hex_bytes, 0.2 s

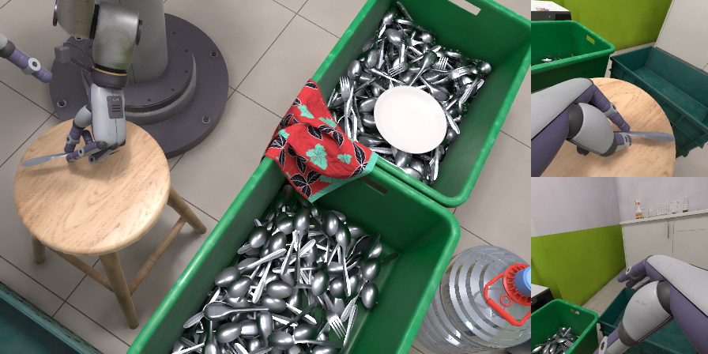R -258 598 356, 61 67 -43, -37 -24 -90, 106, tips 16 -12 136, 28 115 137, 5 116 138, -18 116 134. L -248 872 417, -62 74 -26, -53 -15 84, 0, tips 16 -38 138, 23 -56 138, 6 -35 91, -11 -29 77. Camera 1363, 12 91 40, 99 -13 0

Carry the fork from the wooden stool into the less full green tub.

8008008008008008000008008008008008008008008008008008008008657D06A8800800800FFF80080080080080080080080A7F2800800800
